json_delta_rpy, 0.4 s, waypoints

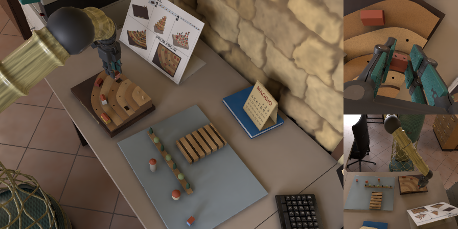R 748 148 98, 0 1 -100, 95 31 0, 26. Base. Camera 427 -886 1217, 30 51 -81, 86 -51 0

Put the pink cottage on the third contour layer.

{"arm": {"position": {"x": 2.1, "y": -4.4, "z": -4.0}, "grip": 0.00}, "base": {"forward": 0.1, "left": 0.0, "turn_left": 0.0}}
